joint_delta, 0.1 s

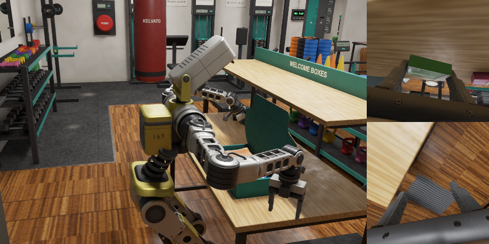R joints 83 97 -87 120 -91 86 -21, 305 -424 80, 0 0 -100, 70 -71 0, 80. L joints 91 73 -101 104 79 -47 16, 520 326 87, 53 -20 -82, 34 94 0, 71. Torso joints 313. Base. Camera -286 -1321 750, 23 91 -33, 97 -24 2

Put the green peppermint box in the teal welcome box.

R500500500500500500500500 L511576511618443443600499 B500500500
